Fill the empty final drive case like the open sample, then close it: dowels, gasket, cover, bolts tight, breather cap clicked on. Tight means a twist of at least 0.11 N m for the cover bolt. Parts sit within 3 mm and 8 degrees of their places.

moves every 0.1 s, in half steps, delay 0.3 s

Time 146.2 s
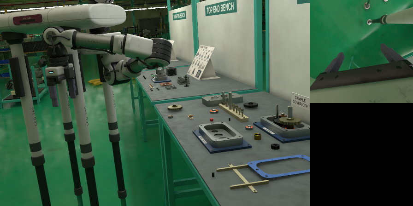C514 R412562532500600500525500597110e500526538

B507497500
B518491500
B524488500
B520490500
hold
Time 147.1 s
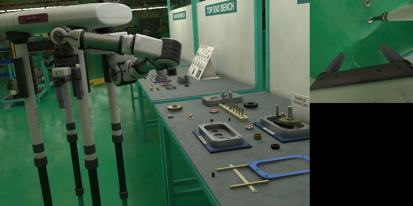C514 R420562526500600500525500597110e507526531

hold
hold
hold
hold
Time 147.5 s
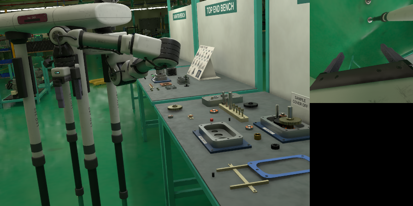C514 R419562526500600500525500597110e506526532

B494503500
B483507500
B476510500
B479508500
hold
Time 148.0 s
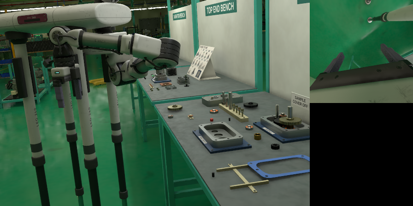C514 R418562527500600500525500597110e504526534

hold
hold
hold
hold
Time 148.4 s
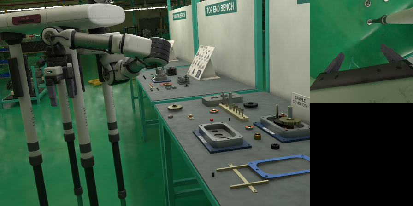C514 R411562532501600500525500597110e499526537

hold
hold
hold
hold
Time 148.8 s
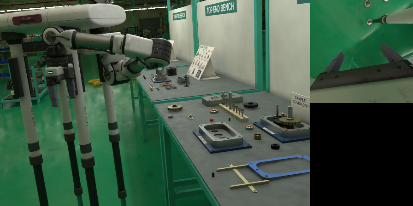C514 R412562532500600500525500597110e499526537

B505498500
B515493500
B522490500
B519491500
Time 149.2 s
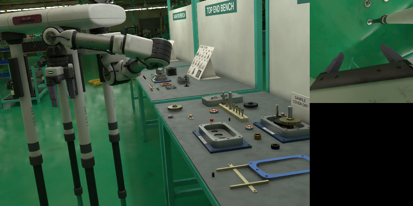C514 R412562531500600500525500597110e500526537

hold
hold
hold
hold
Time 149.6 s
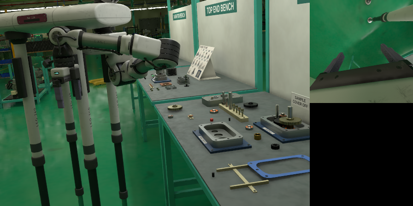C514 R419562526500600500525500597110e506526532

hold
hold
hold
hold
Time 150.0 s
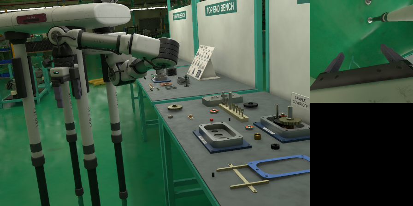C514 R418562526500600500525500597110e506526532

hold
B495502500
B486507500
B479511500
B481510500
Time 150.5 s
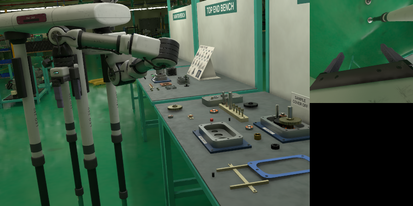C514 R418562526500600500525500597110e505526532

hold
hold
hold
hold
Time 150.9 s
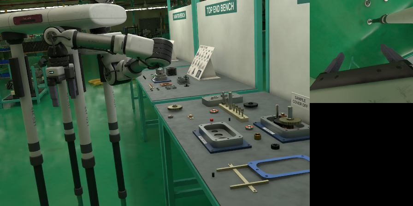C514 R412562532501600500525500597110e500526537

hold
hold
hold
hold
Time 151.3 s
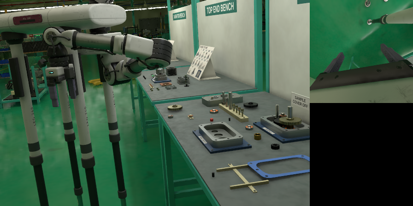C514 R412562532500600500525500597110e500526537

hold
B505498500
B515494500
B523491500
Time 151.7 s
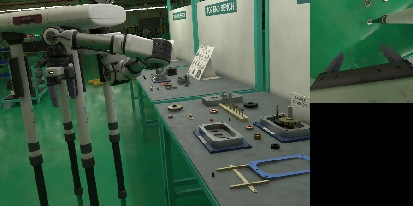C514 R412562532500600500525500597110e500526537

B521491500
hold
hold
hold
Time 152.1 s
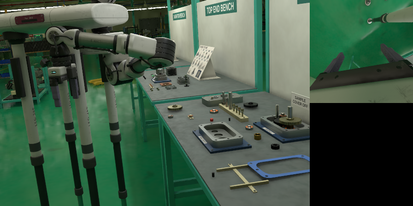C514 R417562528500600500525500597110e504526534

hold
hold
hold
hold
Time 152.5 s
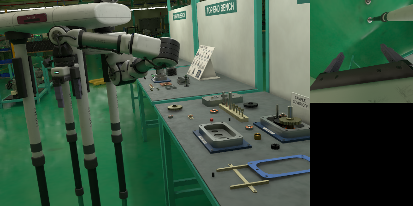C514 R419562527500600500525500597110e506526532

hold
hold
B498501500
B490505500
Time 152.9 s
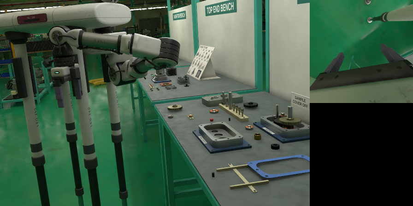C514 R419562527500600500525500597110e506526532

B480509500
B476511500
B484508500
hold
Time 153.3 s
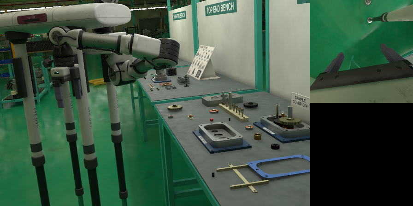C514 R417562528500600500525500597110e503526535

hold
hold
hold
hold
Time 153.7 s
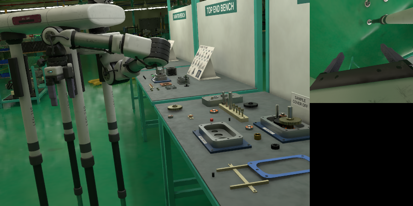C514 R412562533500600500525500597110e499526538

hold
hold
hold
B501499500
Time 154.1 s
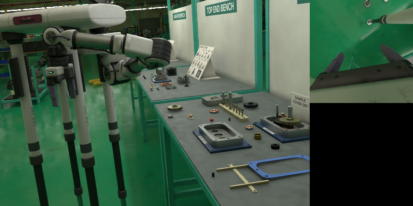C514 R412562532500600500525500597110e500526538

B509495500
B518490500
B522488500
B516491500
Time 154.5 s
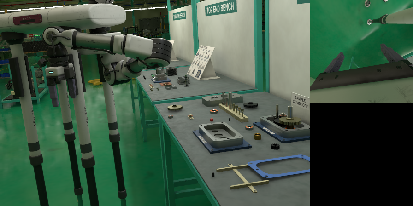C514 R413562532501600500525500597110e501526537

hold
hold
hold
hold
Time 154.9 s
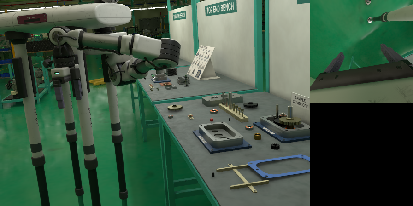C514 R419562525500600500525500597110e506526532

hold
hold
hold
B496502500
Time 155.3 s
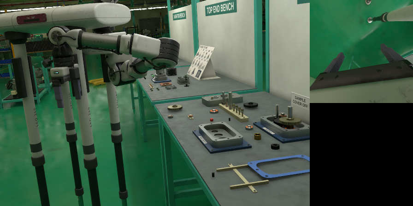C514 R419562526500600500525500597110e506526532

B487507500
B480511500
B481510500
hold
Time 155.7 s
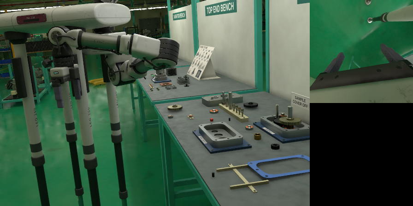C514 R417562528500600500525500597110e504526533

hold
hold
hold
hold
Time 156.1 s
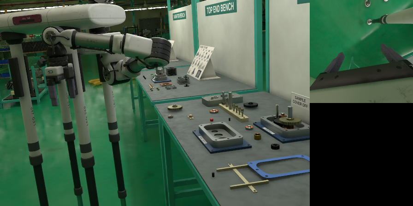C514 R412562532501600500525500597110e500526538

hold
hold
hold
hold
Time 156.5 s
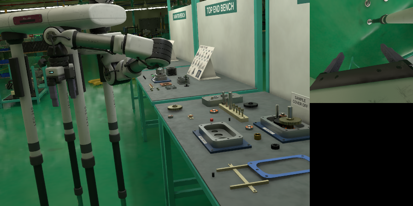C514 R413562532500600500525500597110e500526537

B498496500
B495489500
B493482500
B492481500
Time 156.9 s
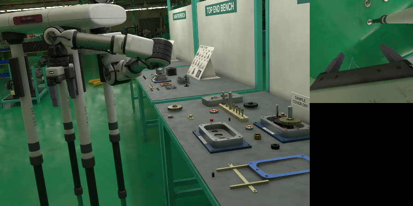C514 R413562532500600500525500597110e500526537

B495487500
hold
hold
hold
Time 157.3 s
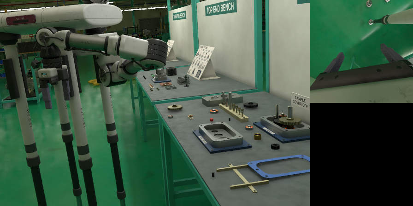C514 R408562525500600500525500597110e496526532

hold
hold
hold
hold
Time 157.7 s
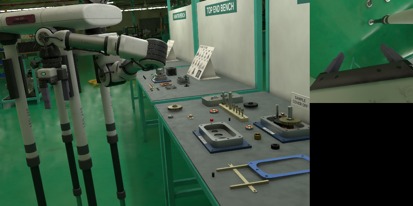C514 R408562525500600500525500597110e495526531

B502506500
B505514500
B508520500
B507519500
B504511500
